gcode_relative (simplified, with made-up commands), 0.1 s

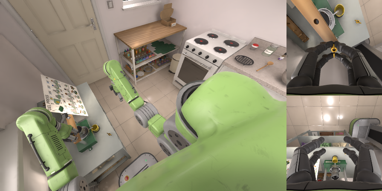R 545 -186 237, 0 0 -100, -100 1 0, 49, tips 18 -33 147, 18 33 147, -18 33 147, -18 -33 147. L 464 182 226, 0 0 -100, -59 -80 0, 0, tips 18 5 146, 18 -8 146, -18 -7 146, -18 7 146. Base. Camera 92 -45 845, 47 -36 -81, -61 -79 0

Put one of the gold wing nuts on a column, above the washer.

T1 G91 G1 X0.0 Y0.0 Z0.0 A0.0 B0.0 C0.0 S49.4
T2 G91 G1 X-0.2 Y0.0 Z-2.0
